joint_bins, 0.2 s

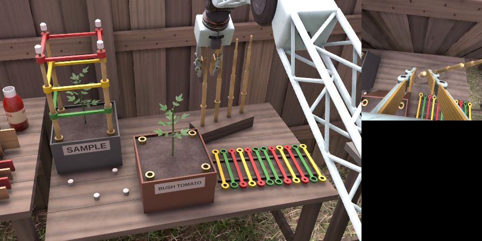R joints 61 65 49 0 46 0, 604 -1030 333, 18 -32 -93, -88 -48 0, 40. Torso joints 166. Base. Camera 289 210 1000, 26 -77 -58, -95 -33 1

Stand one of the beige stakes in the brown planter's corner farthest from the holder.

128 129 128 128 128 128 58 128 128 128 128
